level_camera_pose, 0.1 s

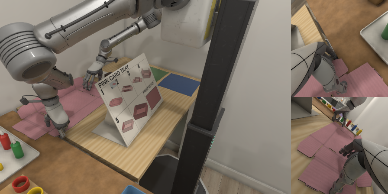R -267 606 1039, -8 99 -15, -45 -17 -88, 104, tips 9 -10 133, 25 112 135, 7 112 135, -11 113 131. L -363 624 642, -37 91 21, -79 -42 45, 42, tips 12 -11 131, 16 -92 132, 7 -47 80, -11 -44 71. Base. Camera 630, 4 54 84, 100 -7 0
R433651510492599485455483412104t500500500i500500500m500500500r500500500 L409656411463591521421458545042t500500500i500500500m500500500r500500500 B500500500

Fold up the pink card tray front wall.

R433652510492598485455483412104t500499500 L408656411463591521421458545042i501500501
